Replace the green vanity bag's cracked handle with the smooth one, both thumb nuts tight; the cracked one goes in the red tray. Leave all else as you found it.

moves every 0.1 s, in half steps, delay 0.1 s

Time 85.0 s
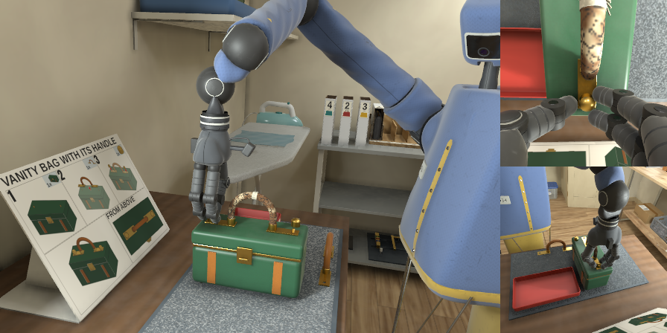C516 R483584459500600500462500407015t500481676i515520678m485517677e532466555

R506498497500588497500i500496500
R504500496501574499500t500504501i500495500m500496501e482526504
R503500497500542500500t500501499i500498499m500499499
R503500497500514500500t500505497i500496498m500496498
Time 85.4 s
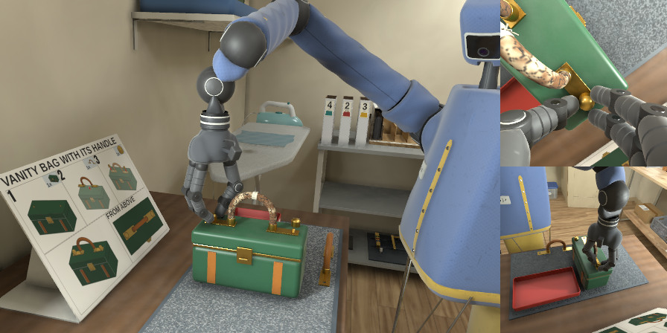C516 R484583459500600500413500450011t500483677i515517678m485516679e528473557

Rt500509495i500493497m500494497
R500500497500494500500m500495498
R501498499501468501500t500506498i500494498m500497499
R500498500501438501500t500507498i500493498e513480487
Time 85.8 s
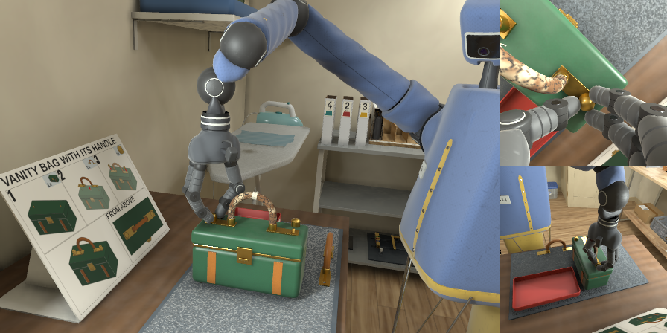C516 R484584459500600500411500455007t500485675i515516678m485512677e527474558

R500498500500416500500t500508497m500497499
R500498500500406500500t500510496i500491497m500496498e520472486
R499500499500402500500
R499498499499402501500e524468482
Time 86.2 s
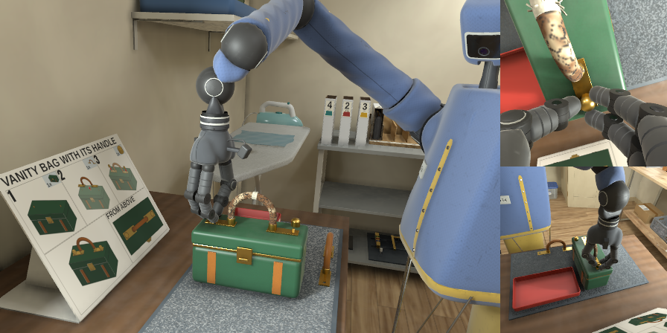C516 R483584459500600500452500412006t500485675i515516678m485512676e531468555

R499498499499410501500m500496499
R501498499501422501500t500508497i500492497m500497499
R500498497501452501500t500503499i500497499m500499500
R501498499500482500500t500499500i500501500m500500499
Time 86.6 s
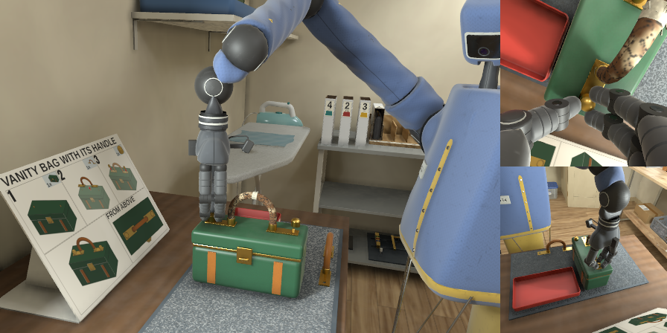C516 R483584459500600500518500402006t500486675i515516678m485512676e537461551

Rt500498500i500502500m500502500
Rt500497500i500503500m500503500
Rt500497500m500503500
hold
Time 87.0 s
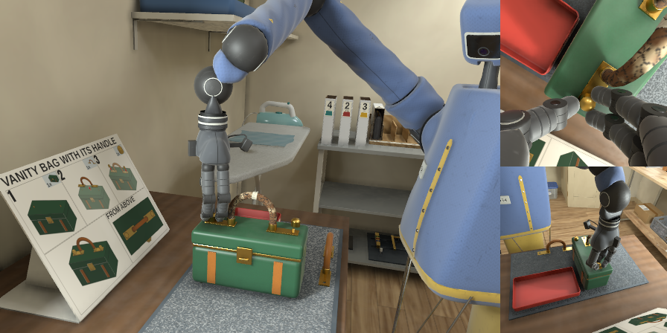C516 R483583459500600500526500403010t500483676i515518678m485514676e537460551

R503498497500504500500i500501500m500502500
R503498497500526500500
R504498499500556500500m500501500e484520510
R504498499500580500500t500499500m500501501
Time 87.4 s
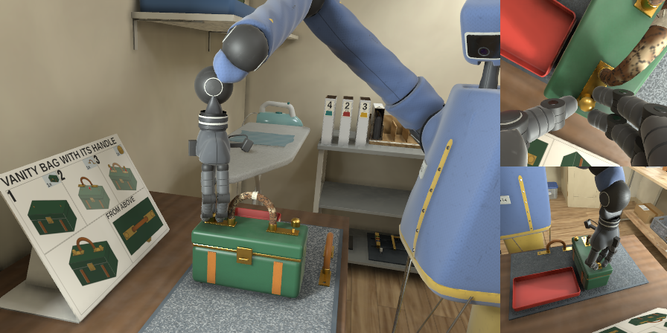C516 R483583459500600500518500402014t500481676i515520678m485516676e536461552

R504498499500592500500t500498500m500502501e473534516
R504498499500596500500m500503501
R504498496500598500500t500499501i500499500m500502501e475536511
R504500496501592499500t500503501i500495500m500498501
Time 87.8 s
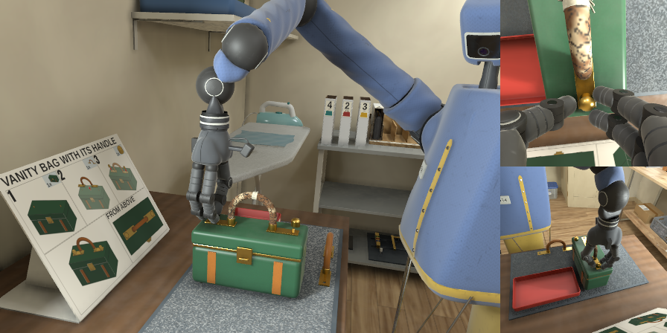C516 R483583459500600500452500412017t500480676i515520678m485518677e531468556

R504498496501582499500
R504498496500556500500t500505500i500495500m500496500
R503500497500524500500t500501500i500499500m500499500e494508500
Rt500504498i500497499m500498499
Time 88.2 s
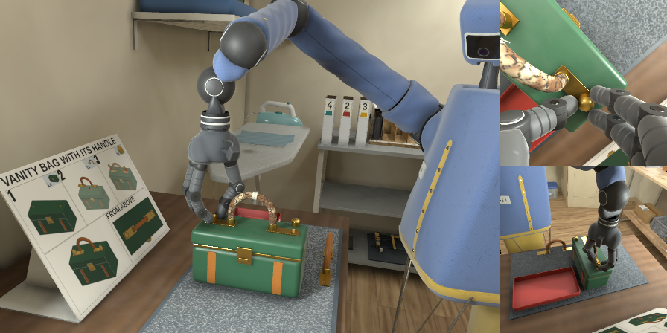C516 R484584459500600500411500454012t500482677i515516678m485516678e527474558

R501498499t500508496i500494497m500495498
R500498500500480500500t500509496i500493497m500494498
R500498500500450500500i500492497m500494498
R500498500501424501500t500507498i500494498m500497499e516476487
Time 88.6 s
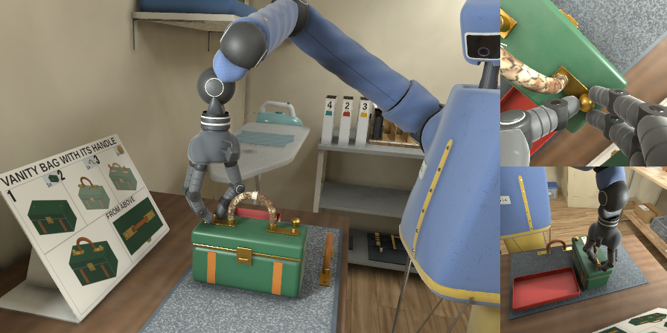C516 R484584459500600500413500451008t500484676i515515678m485513677e528473558

R500498500501408501500t500508497i500493498m500497499
R499498499500404500500t500510496i500491497m500495498e523468483
R499498499500402500500
R499498499499406501500
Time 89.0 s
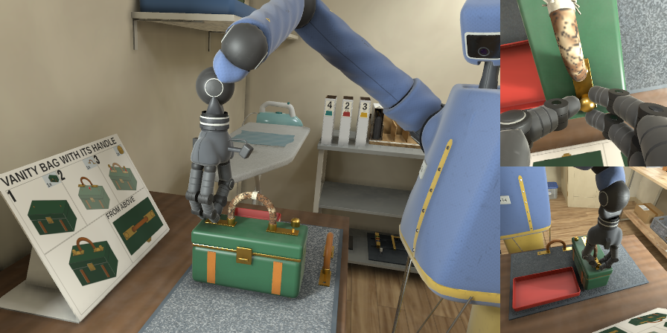C516 R483584459500600500461500408007t500485676i515515678m485513677e532467554

R499498499499416501500e521474484
R499498499500438500500t500505498i500495498m500497499
R501498499501470501500t500501500i500499500m500499500
R501498499t500498500i500501500m500501500
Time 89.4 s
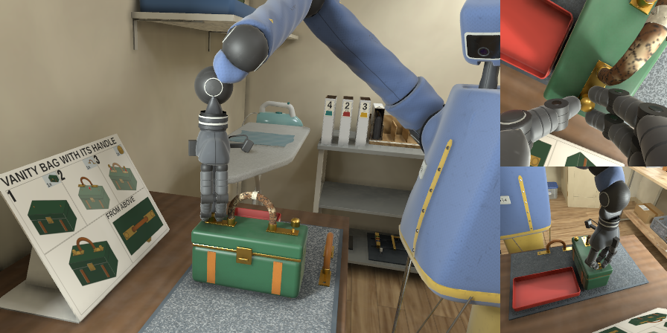C516 R483583459500600500522500402007t500485676i515515678m485513677e537461551

Rt500497500i500503500m500503500
R501498499500516500500t500497500i500503500m500504500
R504498499500546500500
R504498499500572500500i500502500e476530518
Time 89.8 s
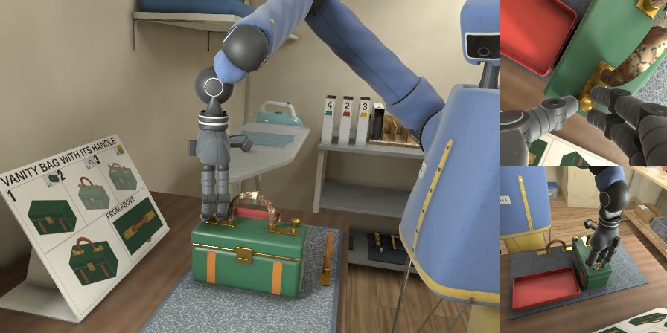C516 R483583459500600500520500402013t500482676i515518678m485516677e537461551

R504498499500588500500t500499500m500501500
R506498497500596500500t500498500m500502500e473534516
R506498497500596500500i500501500
R504498496500594500500t500504500i500495500m500497501e476534510
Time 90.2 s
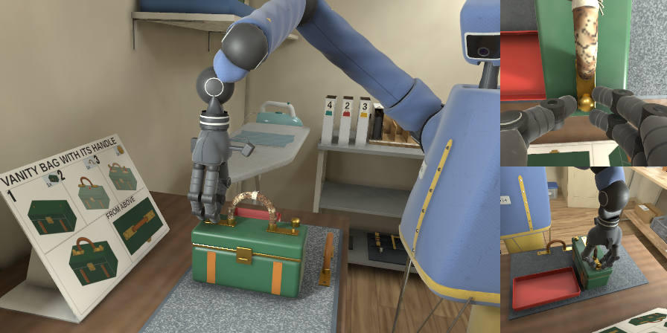C516 R483583459500600500458500409016t500480676i515519678m485518677e532467555

R503500497501586499500t500504500i500495500m500497501
R504500496501568499500i500495500m500497501
R503500497500536500500t500499500i500499500m500500499
Rt500504499i500497499m500497499
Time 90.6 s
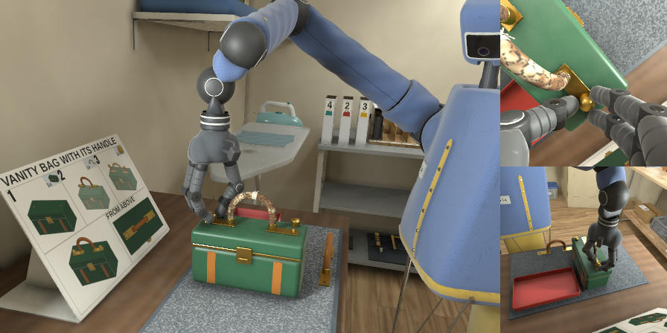C516 R484584459500600500412500453011t500483676i515516678m485516678e527474557

R501498499t500508497i500494498m500494498
R501498499500492500500t500509497i500493497m500494498e504494493
R501498499500462500500t500507498
R500498500501432501500
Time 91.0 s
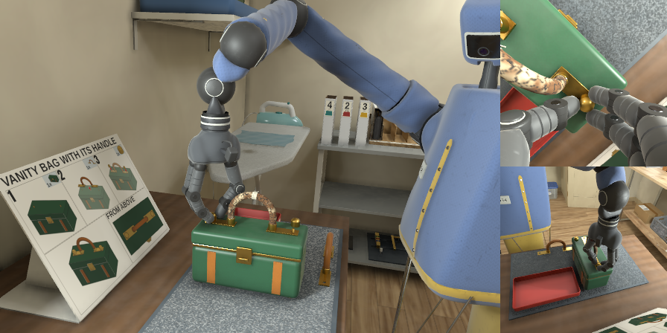C516 R484584459500600500411500455008t500484676i515515678m485514677e527474557

R500498500500414500500t500508497i500493497m500495498e517474489
R500498500500406500500t500510496i500492497m500494498
R499498501499402501500i500491497e521470484
R499498499499402501500
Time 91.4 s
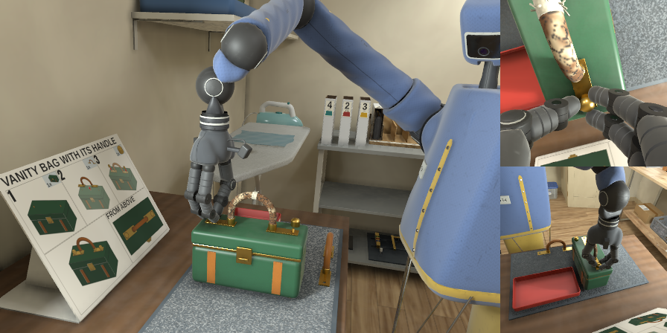C516 R483584459500600500454500411007t500485676i515515677m485513677e531468555

R499498499500412503500
R499498499501426501500t500507497i500494498m500495498e518478482
R500498497500456500500t500502499i500498499m500498499
Rt500499500i500501500m500501500
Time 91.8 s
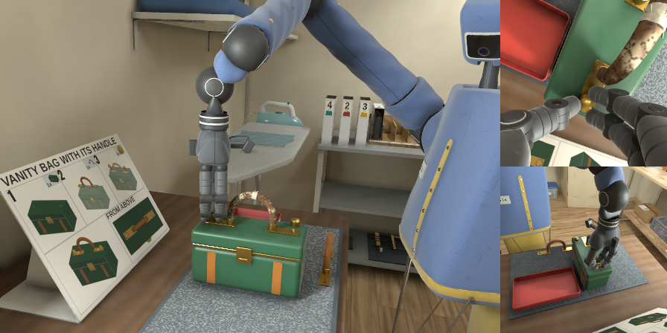C516 R483584459500600500519500402007t500485676i515515678m485513677e536461551

Rt500498500i500502500m500502500
R501498499500508500500t500497500i500503500m500504500
R503498500500534500500t500497500i500503500
R504498499500562500500i500503500m500503500e482522510
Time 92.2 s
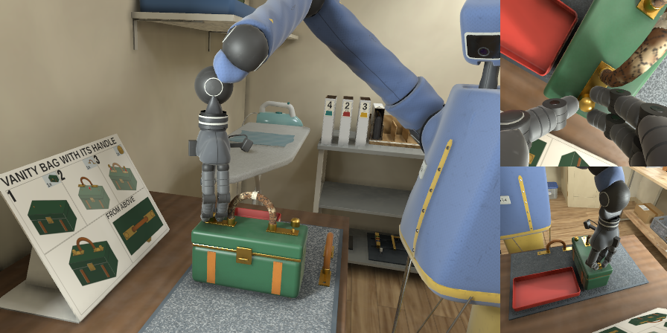C516 R483583459500600500523500403012t500482676i515517678m485516677e537461552

R504498499500582500500
R504498499500594500500t500499500e473534513
R504498499501596499500t500498500m500502500
R506498497501596499500t500501501i500498500m500500501e475536508
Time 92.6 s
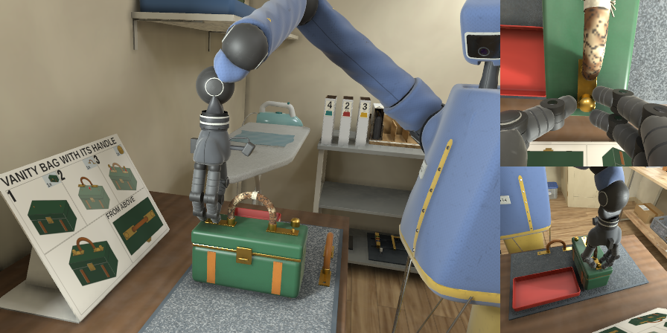C516 R483584459500600500465500406016t500480676i515520678m485518677e532467555

R504500496500588500500t500504501i500495500m500497501
R504498496500578500500
R503498497501550499500t500505500i500495500m500495500e490518499
R503500497501518499500t500502499i500499500m500499500
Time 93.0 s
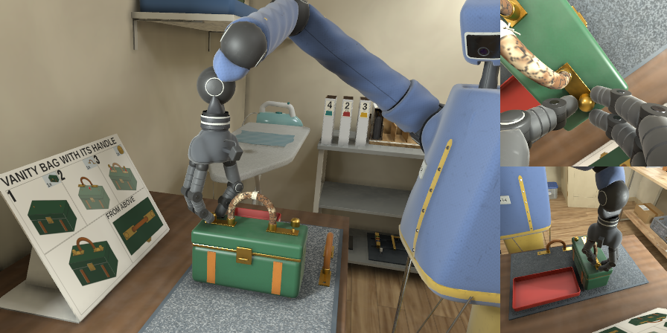C516 R484583459500600500414500449012t500482677i515517678m485517678e527474558

Rt500506497i500496498m500497498
Rt500508496i500495497m500496497
R500498500500474500500
R500498500500442503500t500508497i500494498m500495499
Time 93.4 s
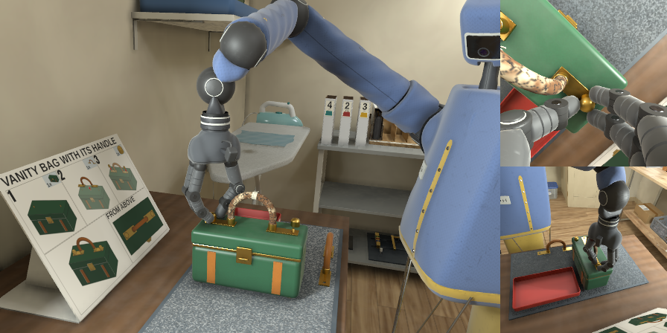C516 R484584459501600500410500457008t500484676i515516678m485515677e527474557

R500498500500420503500t500509497i500492498m500495499e517474489
R499498499500408500500t500510497m500494499
R499498499500402500500t500510496i500491497m500494498e520470483
R499498499500402500500
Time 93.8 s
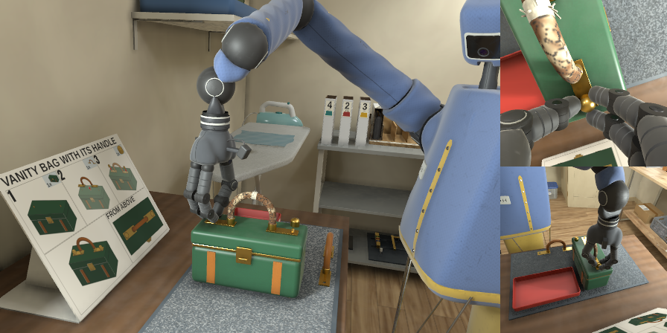C516 R483584459500600500447500415007t500485676i515515678m485514677e531469556

R499498499500408500500e521472482
R500498497499418501500
R500498497500444503500t500505498i500496499m500497499
R501498499t500499500i500501500m500501500
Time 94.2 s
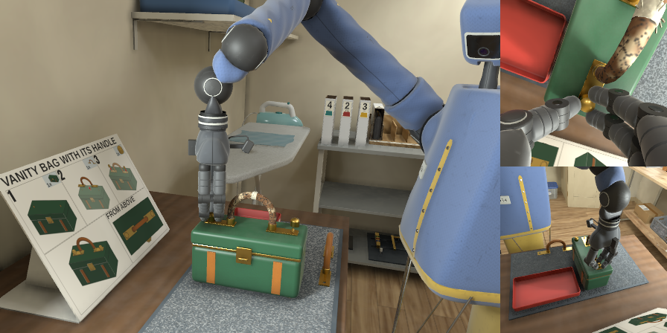C516 R483584459500600500515500401006t500485676i515515678m485514677e536462552

R503498497500496500500t500498500i500502500m500502500
Rt500497500i500503500m500503500
Rt500497500i500504500m500504500
Rt500497500
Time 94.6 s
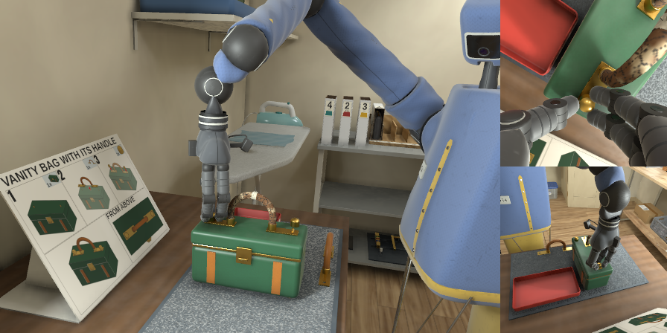C516 R483583459500600500525500403011t500483676i515517678m485516677e537461551

Rm500503500
R503498500500520500500t500498500
R503498500500550500500t500498500e486518508
R503498500500576500500m500501501
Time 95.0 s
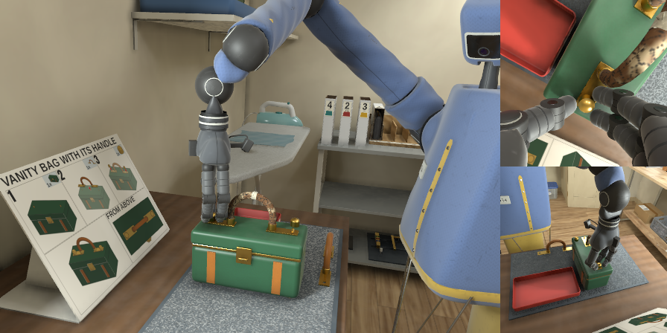C516 R483583459500600500518500402017t500480676i515520678m485519677e536462552

R504498499500590500500e475532514
R506498497501596499500
R504498496501598499500e473536510
R504500496500592500500t500505500i500495500m500495500
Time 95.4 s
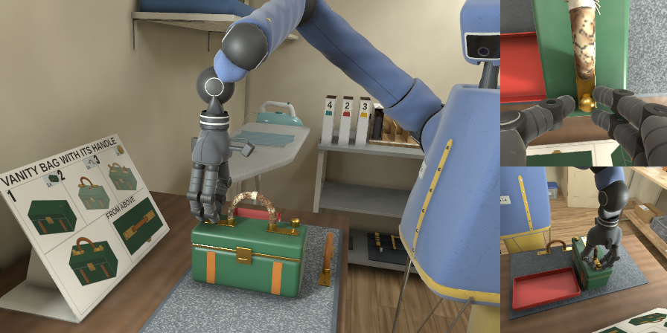C516 R483583459500600500455500411020t500478676i515520678m485520678e531468555

R504498496500582500500e480530508
R504498496500562500500m500494500
R503498497500530500500t500500499i500499500m500499500
R501498499501508499500t500503499i500498499m500497499
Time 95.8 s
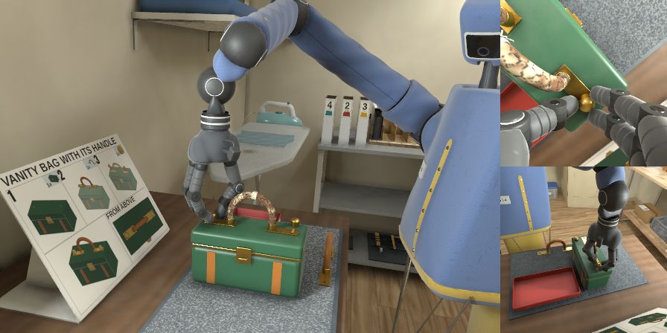C516 R484583459500600500412500453011t500483676i515516678m485516678e527474558

Rt500507497i500495497m500495497
R501500499500486500500t500504499i500497498m500497498
R500498500499456501500t500504499i500497499m500497499
R501498501500428503500t500505498i500496499m500497499e516476490
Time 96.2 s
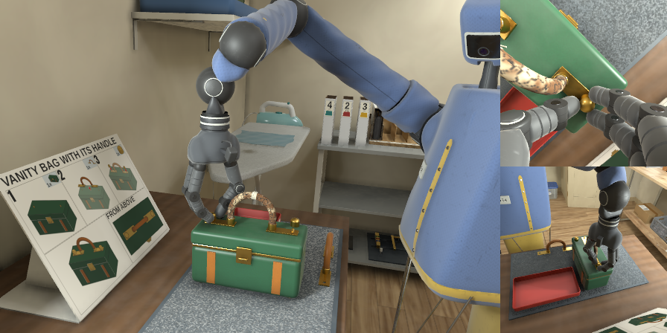C516 R484584459500600500412500453008t500484675i515515677m485515677e527474557

R500498500501410501500t500506498i500495499m500496499
R500498500500404500500t500507497i500493497m500495498e523470483
R499498499500402500500t500508497i500492497m500494498
R500498500500404500500
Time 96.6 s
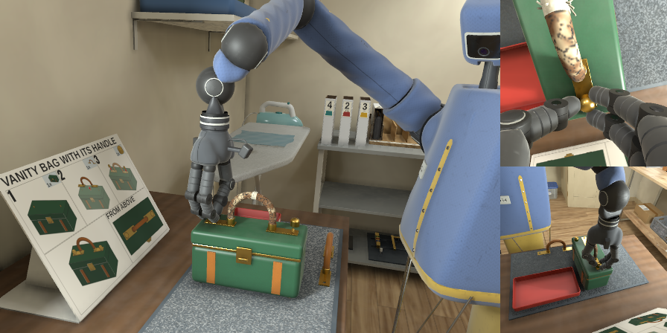C516 R483584459500600500458500409007t500485675i515515677m485514677e532468555

R499498499499414501500t500509497m500493498e520474483
R500498497499432501500t500506498i500495499m500496499
R501498499501464501500t500501500i500499500m500499500
Rt500499500i500501500m500501500
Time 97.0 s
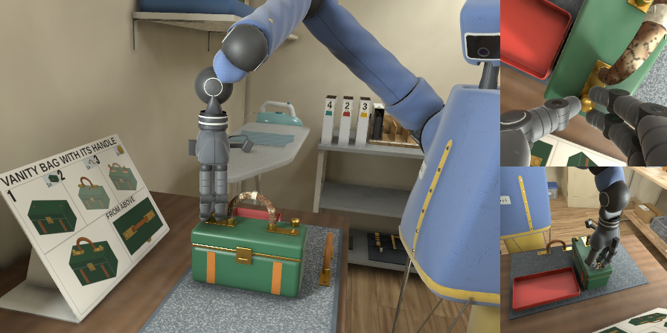C516 R483583459500600500521500402007t500485676i515515677m485514677e537461552

Rt500497500i500502500m500503500
R503498500500512500500t500497500i500503500m500503500
R504498499500540500500
R504498499500566500500m500502500e477526517
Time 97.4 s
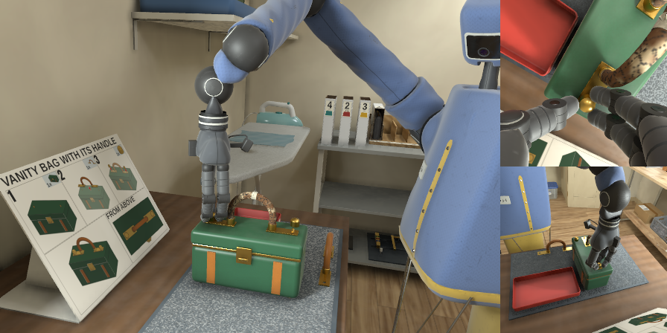C516 R483583459500600500522500402012t500482676i515517678m485517678e537461551

R504498499500584500500m500501499
R506498497500594500500e473536516
R503500497500596500500t500499500m500501500
R504498496500596500500t500503501i500497500m500498501e476534510
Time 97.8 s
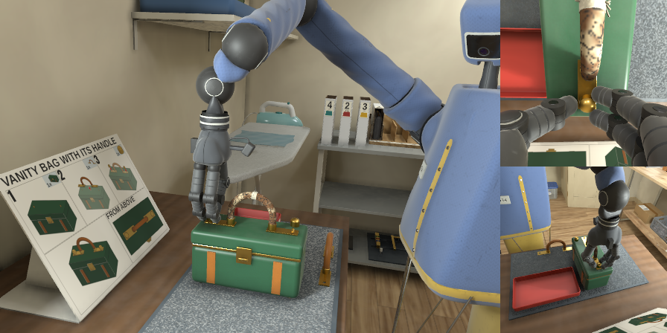C516 R483583459500600500462500408015t500481676i515519678m485518677e532467555

R504498496500588500500i500496500m500497501
R504498496501572499500t500504500i500496500
R503498497501542499500t500501500i500499500m500500499
R501500499500516500500t500504498i500497499m500498499
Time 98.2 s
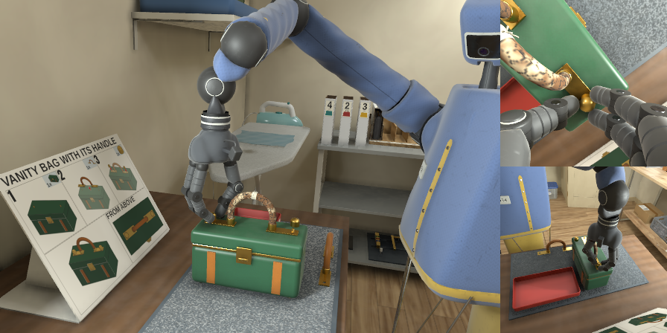C516 R484583459500600500413500450011t500483677i515516678m485516678e527474557

Rt500508497i500495498m500494498
R501498499500494500500t500508496e503496497
R500498500500468500500t500508496i500494497e508486492
R500498500501438501500t500509496i500493497m500494498
